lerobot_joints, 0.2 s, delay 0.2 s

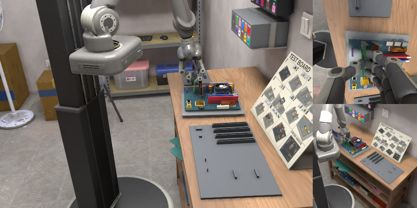R joints -57 34 -7 131 -3 9 32, 343 312 103, 13 5 -99, 94 30 14, 0, tips 0 -11 174, 30 7 177, 0 7 177, -30 7 177. Torso joints 878. Base. Camera 713 -1104 717, -33 83 -46, 94 34 -7
{"j1.pos": -57.4, "j2.pos": 33.6, "j3.pos": -7.4, "j4.pos": 131.4, "j5.pos": -3.3, "j6.pos": 9.4, "j7.pos": 32.4, "grip.pos": 0, "thumb_x.pos": 0.0, "thumb_y.pos": -10.6, "thumb_z.pos": 174.1, "index_x.pos": 30.3, "index_y.pos": 7.4, "index_z.pos": 177.0, "middle_x.pos": 0.0, "middle_y.pos": 7.1, "middle_z.pos": 177.4, "ring_x.pos": -30.3, "ring_y.pos": 7.1, "ring_z.pos": 177.2, "t1.pos": 878.2, "forward.pos": 0.0, "left.pos": 0.0, "turn_left.pos": 0.0}

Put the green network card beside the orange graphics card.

{"j1.pos": -57.3, "j2.pos": 35.9, "j3.pos": -7.1, "j4.pos": 130.9, "j5.pos": -2.6, "j6.pos": 7.6, "j7.pos": 32.9, "grip.pos": 0, "thumb_x.pos": 0.0, "thumb_y.pos": 21.0, "thumb_z.pos": 154.5, "index_x.pos": 30.3, "index_y.pos": -10.5, "index_z.pos": 168.3, "middle_x.pos": 0.0, "middle_y.pos": -11.9, "middle_z.pos": 167.7, "ring_x.pos": -30.3, "ring_y.pos": -10.9, "ring_z.pos": 168.2, "t1.pos": 877.2, "forward.pos": 0.1, "left.pos": 0.0, "turn_left.pos": 0.0}
